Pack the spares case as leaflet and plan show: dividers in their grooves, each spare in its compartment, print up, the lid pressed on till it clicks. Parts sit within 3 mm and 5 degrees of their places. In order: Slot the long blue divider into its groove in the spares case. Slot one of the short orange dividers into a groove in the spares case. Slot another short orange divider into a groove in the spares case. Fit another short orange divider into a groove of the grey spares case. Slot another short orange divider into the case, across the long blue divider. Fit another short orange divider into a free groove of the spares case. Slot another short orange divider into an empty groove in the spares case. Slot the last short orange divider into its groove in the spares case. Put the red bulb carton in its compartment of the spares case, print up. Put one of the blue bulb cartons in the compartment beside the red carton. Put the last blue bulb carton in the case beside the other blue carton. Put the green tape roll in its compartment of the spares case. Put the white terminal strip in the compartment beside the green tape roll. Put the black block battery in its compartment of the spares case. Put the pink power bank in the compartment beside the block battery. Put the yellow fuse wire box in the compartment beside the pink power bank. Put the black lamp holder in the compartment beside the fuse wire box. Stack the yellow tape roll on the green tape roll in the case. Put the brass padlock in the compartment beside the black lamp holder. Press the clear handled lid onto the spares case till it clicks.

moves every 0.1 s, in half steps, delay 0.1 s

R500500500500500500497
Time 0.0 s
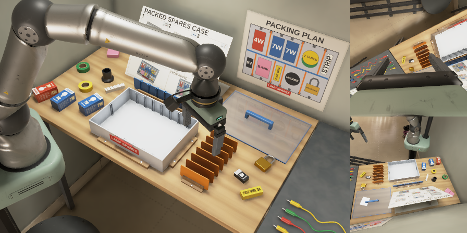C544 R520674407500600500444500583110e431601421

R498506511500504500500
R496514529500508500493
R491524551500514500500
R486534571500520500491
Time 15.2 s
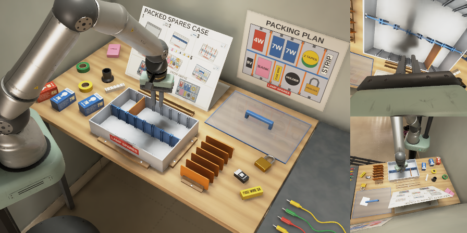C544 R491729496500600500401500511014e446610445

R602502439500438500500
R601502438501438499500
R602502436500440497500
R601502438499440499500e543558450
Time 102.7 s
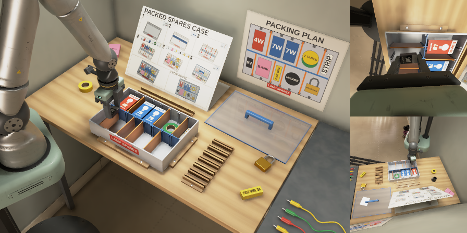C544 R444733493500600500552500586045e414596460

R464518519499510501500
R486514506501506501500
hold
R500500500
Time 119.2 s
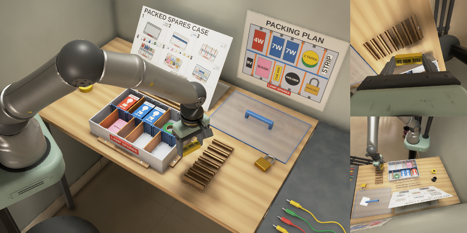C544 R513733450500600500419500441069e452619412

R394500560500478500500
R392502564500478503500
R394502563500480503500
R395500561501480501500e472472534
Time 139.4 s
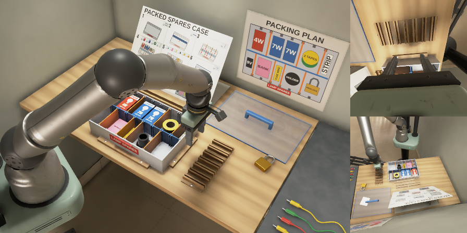C544 R524729452500600500443500418062e478617394

B500465499
B500478500
B500491500
hold
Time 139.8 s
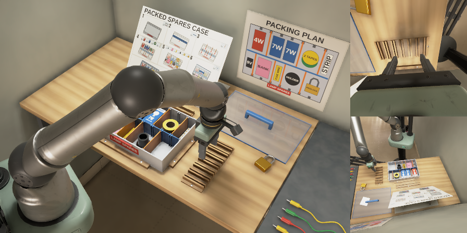C544 R530729443500600500443500418062e485617385

hold
hold
hold
hold
R519502503500518500500
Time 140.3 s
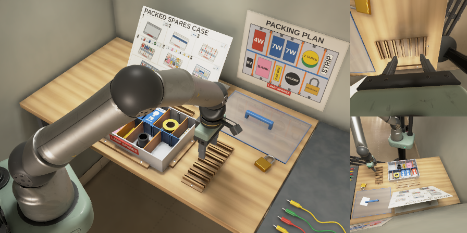C544 R530729444500600500443500418062e484617386

R541502508500538500497
R561504513500556500500
R574506517500570500500
R581508518500576500500
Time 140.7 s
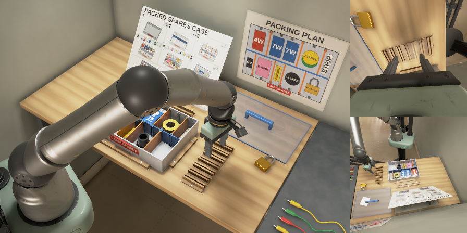C544 R538729445500600500424500435059e487620389

R583506516500576500497
R583504516499576499500
R583506516499576499500
R583508519500576500500
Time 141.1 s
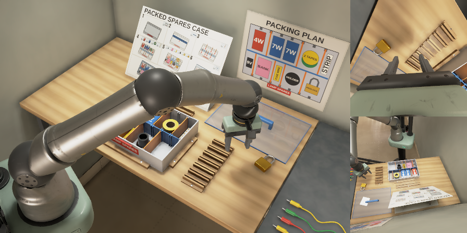C544 R556730449500600500401500489056e494629399

R584508518500578500497e530566541
R583508516499576499500e532576542
R580514516499574499500
R566536514500562497500
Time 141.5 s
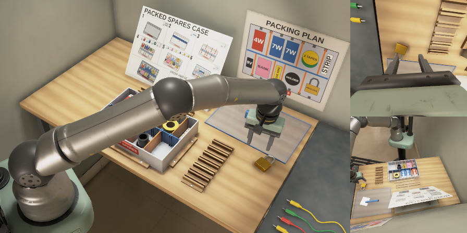C544 R575732453499600500411499546053e502644409

R550556511500546497500
R527554503501524499500
R509542502
R501520499
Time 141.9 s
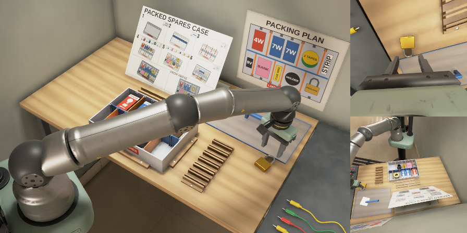C544 R586742455499600500433499574053e506663417

R500508500
hold
hold
hold
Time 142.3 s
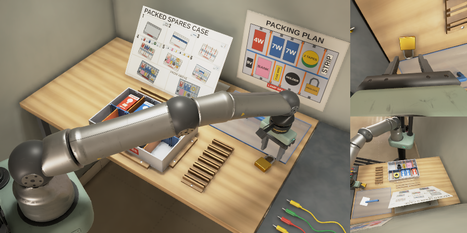C544 R586745455500600500433500574053e506664417

hold
R499500501
hold
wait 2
R500518500500502500500
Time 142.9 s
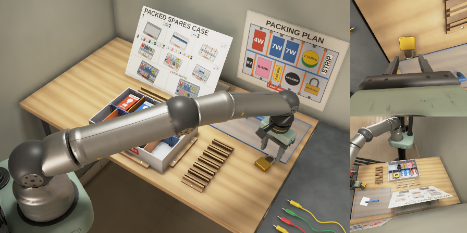C544 R586745455500600500433500574053e506664417

R501538499500504500500
R500544497499504501500
R500534497500504500490
R500520500
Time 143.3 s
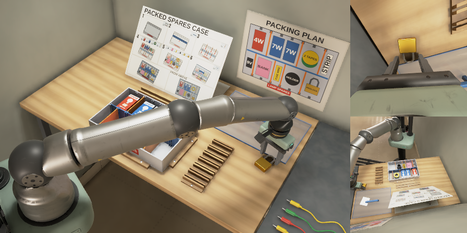C544 R585752454499600500435500576050e507669417

R500508500499500499460
R500502500499500499460
R500502500500500500490
R500502500500500500490
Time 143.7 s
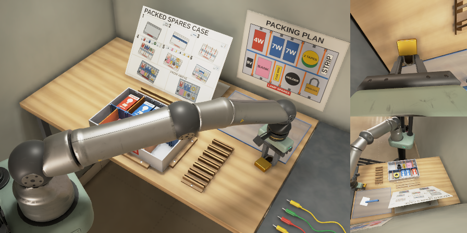C544 R586754454500600500435500576033e507669418

R500500500500500500490
R500488500
R500470500
R500446500
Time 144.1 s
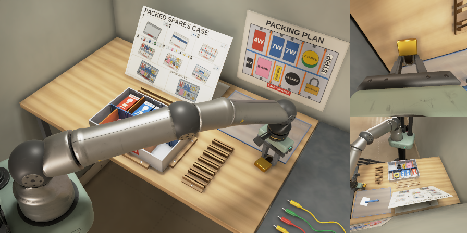C544 R586752454500600500435500576033e507667417

R494432500
R470420503500498500500
R441418505500494500500
R408446508500492500500
